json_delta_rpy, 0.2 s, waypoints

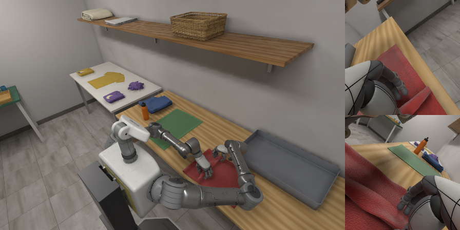R 642 -115 40, 0 15 -99, 0 99 15, 36, tips 14 25 134, 25 77 135, 6 77 135, -12 78 132. L 454 -114 41, 0 8 -100, 0 100 8, 36, tips 14 -25 134, 25 -77 136, 6 -77 135, -12 -77 131. Base. Camera -189 -608 1131, 54 61 -58, 70 -71 -9

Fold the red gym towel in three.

{"right": {"position": {"x": 0.3, "y": -3.0, "z": 11.7}, "rotation": {"roll": -2.5, "pitch": 0.0, "yaw": 0.0}, "grip": 0.39, "thumb": {"thumb_x": -0.5, "thumb_y": -3.7, "thumb_z": 0.0}, "index": {"index_x": 0.0, "index_y": 2.6, "index_z": 0.0}, "middle": {"middle_x": 0.0, "middle_y": 2.7, "middle_z": 0.0}, "ring": {"ring_x": 0.0, "ring_y": 2.0, "ring_z": 0.0}}, "left": {"position": {"x": -0.7, "y": -2.2, "z": 11.4}, "rotation": {"roll": -2.5, "pitch": 0.0, "yaw": 0.0}, "grip": 0.38, "thumb": {"thumb_x": -0.5, "thumb_y": 3.2, "thumb_z": 0.0}, "index": {"index_x": 0.0, "index_y": -2.1, "index_z": 0.0}, "middle": {"middle_x": 0.0, "middle_y": -2.6, "middle_z": 0.0}, "ring": {"ring_x": 0.0, "ring_y": -2.7, "ring_z": 0.0}}}
